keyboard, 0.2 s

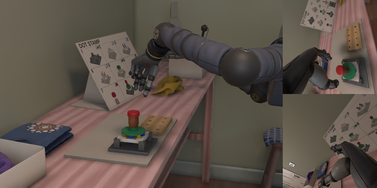R 130 302 1879, -53 -6 -85, -85 3 53, 96, tips 15 -12 123, 21 106 124, 4 106 125, -13 107 122, -28 104 102. L 2 350 1335, -28 96 -8, 28 0 -96, 64, tips 15 -7 124, 23 -86 125, 6 -86 125, -10 -40 66, -21 -39 59. Base. Camera 562, 0 26 96, 100 0 0

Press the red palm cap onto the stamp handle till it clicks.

L> d9 r6 s2 k1 j2
